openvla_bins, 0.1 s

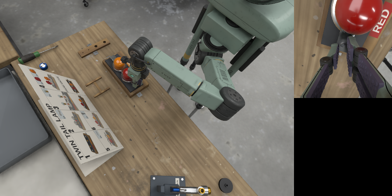R -51 -73 894, -11 42 90, 55 -73 40, 14. Camera 1714, 11 -42 -90

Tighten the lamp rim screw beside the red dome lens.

128 128 128 128 126 124 29
